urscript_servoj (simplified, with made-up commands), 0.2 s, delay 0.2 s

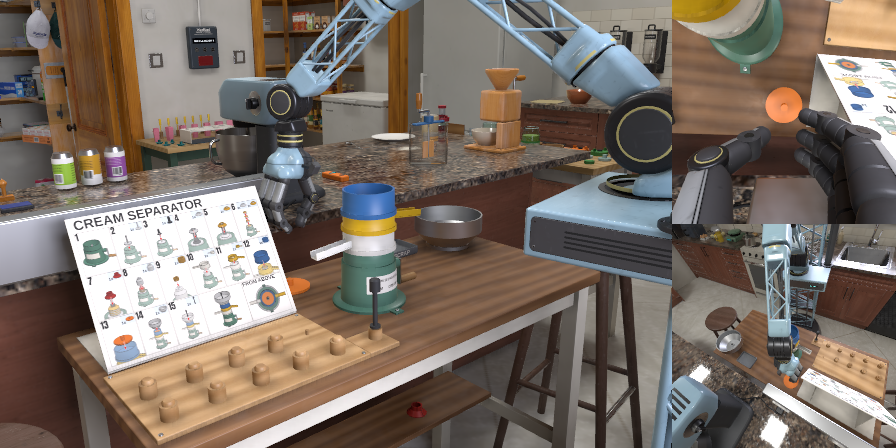R joints -5 46 9 88 -5 45 -66, 801 156 162, 1 5 -100, 16 99 5, 33, tips 0 -30 176, 30 27 178, 0 27 178, -30 27 178. Torso joints 563. Base. Camera -263 1158 573, 65 -71 -28, -74 -67 -3
servoj([-0.0850, 0.8112, 0.1576, 1.5328, -0.0914, 0.7874, -1.1533])
rq_move(199)
set_thumb([0.000, -0.030, 0.176])
set_index([0.030, 0.027, 0.178])
set_middle([0.000, 0.027, 0.178])
set_ring([-0.030, 0.027, 0.178])
set_torso([0.563])
set_base([0.000, 0.000, 0.0000])

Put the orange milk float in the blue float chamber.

servoj([-0.0906, 0.8648, 0.1528, 1.5355, -0.1002, 0.7285, -1.1471])
rq_move(197)
set_thumb([0.000, -0.029, 0.176])
set_index([0.030, 0.028, 0.178])
set_middle([0.000, 0.028, 0.178])
